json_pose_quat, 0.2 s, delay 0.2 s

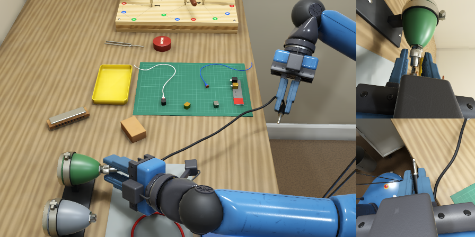R 327 -115 81, 30 70 -64, 92 -40 0, 11. L 699 41 73, 73 -63 -27, -3 -43 90, 27. Base. Camera 593 554 709, -3 -71 -70, -100 4 0
{"right": {"position": [0.327, -0.115, 0.081], "rotation": [0.231, -0.758, -0.498, -0.353], "gripper": 0.011}, "left": {"position": [0.699, 0.041, 0.073], "rotation": [0.496, 0.773, 0.198, 0.342], "gripper": 0.027}, "base": [0.000, 0.000, 0.000]}

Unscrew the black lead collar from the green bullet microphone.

{"right": {"gripper": 0.000}, "left": {"position": [0.699, 0.042, 0.072], "rotation": [0.224, 0.883, 0.070, 0.405]}}
